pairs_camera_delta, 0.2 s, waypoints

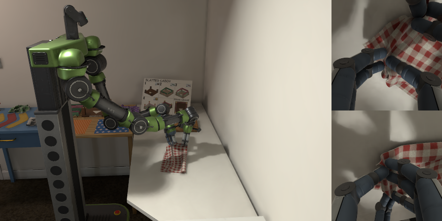R 119 212 1751, -17 94 31, -10 30 -95, 0, tips 0 -5 143, 12 6 146, -12 5 145. L 42 215 1754, 12 88 47, 45 37 -81, 0, tips 0 7 142, 12 -8 145, -12 -9 145. Base. Camera 914, 0 -92 -38

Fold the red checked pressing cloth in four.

R: position x=+1 y=+0 z=+0 rotation rx=-0.1 ry=+0.0 rz=-0.1 thumb thumb_x=+0 thumb_y=+22 thumb_z=-13 index index_x=+0 index_y=-19 index_z=-10 middle middle_x=+0 middle_y=-19 middle_z=-10 | L: position x=+0 y=+1 z=+0 thumb thumb_x=+0 thumb_y=-20 thumb_z=-11 index index_x=+0 index_y=+18 index_z=-9 middle middle_x=+0 middle_y=+18 middle_z=-8 | base forward=+0 left=+0 turn_left=+0.0
